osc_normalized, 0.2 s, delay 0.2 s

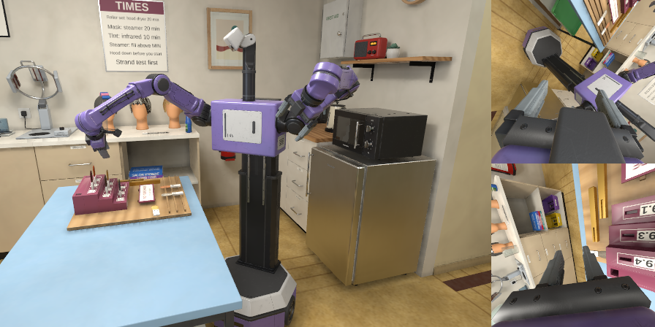R 475 -498 187, -58 -34 -74, 53 53 -66, 37. L 450 324 357, -39 -58 -72, -19 -71 67, 94. Base. Camera 1437 611 516, -88 -40 -27, -41 91 1

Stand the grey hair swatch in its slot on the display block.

[0.002, -0.081, -0.065, -0.108, -0.188, -0.321, 0.22, 0.000, 0.000, 0.000, 0.000, 0.000, 0.000, -1.00, 0.000, 0.000, 0.000]
